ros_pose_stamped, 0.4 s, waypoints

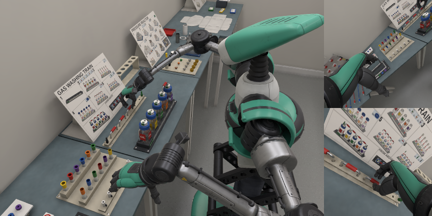R 619 -230 60, 0 0 -100, 99 -17 0, 19, tips 15 31 124, 23 65 125, 6 65 125, -10 40 65, -21 39 59. L 378 433 298, -1 0 -100, -94 34 1, 96, tips 15 12 123, 21 -106 124, 4 -106 125, -13 -107 122, -28 -104 102. Base. Camera 231 828 908, 15 -77 -62, -98 -18 -2
right_pose: {position: {x: 0.6189, y: -0.2300, z: 0.0604}, orientation: {x: 0.765, y: 0.644, z: 0.000, w: 0.002}}
right_gripper: {position: 0.0190}
right_thumb: {thumb_x: 0.0155, thumb_y: 0.0312, thumb_z: 0.1236}
right_index: {index_x: 0.0234, index_y: 0.0648, index_z: 0.1252}
right_middle: {middle_x: 0.0064, middle_y: 0.0654, middle_z: 0.1248}
right_ring: {ring_x: -0.0095, ring_y: 0.0404, ring_z: 0.0646}
right_little: {little_x: -0.0212, little_y: 0.0393, little_z: 0.0587}
left_pose: {position: {x: 0.3778, y: 0.4327, z: 0.2983}, orientation: {x: 0.575, y: -0.818, z: -0.001, w: 0.004}}
left_gripper: {position: 0.0960}
left_thumb: {thumb_x: 0.0151, thumb_y: 0.0120, thumb_z: 0.1231}
left_index: {index_x: 0.0211, index_y: -0.1057, index_z: 0.1242}
left_middle: {middle_x: 0.0040, middle_y: -0.1063, middle_z: 0.1253}
left_ring: {ring_x: -0.0125, ring_y: -0.1068, ring_z: 0.1216}
left_little: {little_x: -0.0281, little_y: -0.1044, little_z: 0.1022}
base: {forward: 0.0000, left: 0.0000, turn_left: 0.000}

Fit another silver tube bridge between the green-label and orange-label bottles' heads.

right_pose: {position: {x: 0.6189, y: -0.2300, z: 0.0504}, orientation: {x: 0.765, y: 0.645, z: 0.000, w: 0.002}}
right_gripper: {position: 0.0221}
right_thumb: {thumb_x: 0.0154, thumb_y: 0.0285, thumb_z: 0.1245}
right_index: {index_x: 0.0234, index_y: 0.0653, index_z: 0.1251}
right_middle: {middle_x: 0.0064, middle_y: 0.0649, middle_z: 0.1247}
right_ring: {ring_x: -0.0095, ring_y: 0.0400, ring_z: 0.0655}
right_little: {little_x: -0.0211, little_y: 0.0393, little_z: 0.0587}
left_pose: {position: {x: 0.3776, y: 0.4326, z: 0.2981}, orientation: {x: 0.577, y: -0.817, z: -0.001, w: 0.004}}
base: {forward: 0.0000, left: -0.0001, turn_left: 0.000}
